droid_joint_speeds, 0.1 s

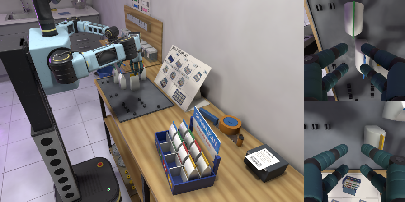R joints 95 -6 -103 62 -80 81 156, 487 88 171, 0 0 -100, -2 100 0, 18, tips 18 -17 131, 19 17 131, -19 17 131, -19 -17 131. L joints 84 68 -88 123 -95 88 50, 400 249 170, 0 0 -100, 100 -10 0, 17, tips 19 17 130, 19 -17 131, -19 -17 131, -19 17 131. Torso joints 782. Base. Camera 63 -1021 768, 35 74 -57, 90 -44 -1

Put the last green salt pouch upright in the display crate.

[0.00, 0.00, 0.00, 0.00, 0.00, 0.00, 0.00, 0.84, 0.000, 0.000, 0.000, 0.000, 0.000, 0.000, 0.000, 0.000, 0.000, 0.000, 0.000, 0.000, 0.00, 0.00, 0.00, 0.00, 0.00, 0.00, 0.00, 0.84, 0.000, 0.000, 0.000, 0.000, 0.000, 0.000, 0.000, 0.000, 0.000, 0.000, 0.000, 0.000, 0.000, 0.000, 0.123, 0.00]
